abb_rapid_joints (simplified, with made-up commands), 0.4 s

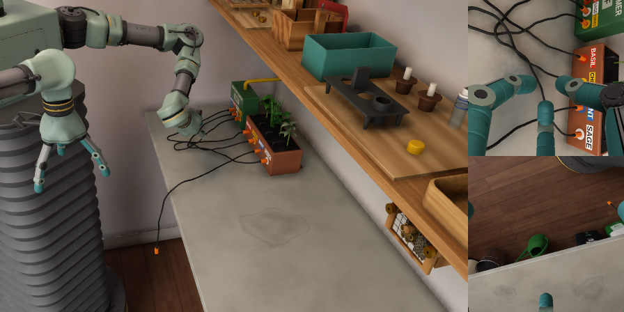R joints 107 35 -96 124 -109 103 146, 385 -122 1151, 0 0 -100, 0 100 0, 142, tips 0 -82 147, 71 41 147, -71 41 147. L joints 75 58 -116 119 112 -147 49, 328 480 954, -12 77 -62, -10 62 78, 23, tips 0 19 146, 17 -10 147, -17 -10 147. Torso joints 490. Base. Camera 1094 -659 1765, -39 73 -56, 86 51 7
T_ROB_R: MoveAbsJ [106.8,34.6,-96.0,124.4,-108.7,102.9,146.3], v10, fine, tool0;
T_ROB_R: g_MoveTo 142.1;
T_ROB_R: Set_thumb [0.0,-81.8,146.7];
T_ROB_R: Set_index [70.7,40.8,146.7];
T_ROB_R: Set_middle [-70.7,40.8,146.7];
T_ROB_L: MoveAbsJ [75.0,57.9,-115.5,118.8,111.9,-147.4,49.1], v10, fine, tool0;
T_ROB_L: g_MoveTo 23.1;
T_ROB_L: Set_thumb [0.0,19.4,146.4];
T_ROB_L: Set_index [16.8,-9.9,146.8];
T_ROB_L: Set_middle [-16.9,-10.2,146.7];
Set_torso [490.4];
Set_base [0.0,0.0,0.0];

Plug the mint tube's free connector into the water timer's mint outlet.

T_ROB_R: MoveAbsJ [106.8,34.7,-95.9,124.6,-108.7,102.9,146.5], v10, fine, tool0;
T_ROB_L: MoveAbsJ [71.9,59.5,-110.3,122.4,111.1,-138.2,49.7], v100, fine, tool0;
T_ROB_L: g_MoveTo 22.8;
T_ROB_L: Set_thumb [0.0,19.2,146.3];
T_ROB_L: Set_index [16.7,-9.9,146.8];
T_ROB_L: Set_middle [-17.2,-10.8,147.0];
Set_base [0.3,-0.1,0.0];
